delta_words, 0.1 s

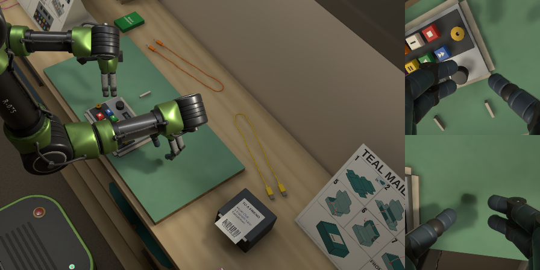R 8 1124 776, 0 100 0, 79 0 -62, 32, tips 0 -25 146, 12 24 147, -12 23 146. L -164 1107 974, 1 100 -8, -12 8 99, 32, tips 0 25 146, 12 -24 147, -12 -24 146. Base. Camera 1215, 8 80 59, 99 -10 0

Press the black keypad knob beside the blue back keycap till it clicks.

R away 1 close 1t500499500i500500500m500500500 L left 50 down 1 away 65 tipaway 3 tipleft 1 close 1t500500500i500499500m500500500 B500500500
